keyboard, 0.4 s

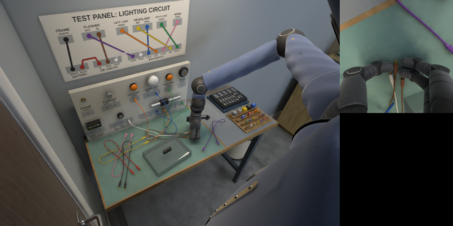R 166 910 794, -1 100 1, 7 1 -100, 14, tips 0 -19 158, 15 18 160, -15 17 160. Base. Camera 912, 2 68 74, 100 -3 0

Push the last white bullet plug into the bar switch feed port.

> x10 thumb 0 6 0 index 0 -6 0 middle 0 -6 0
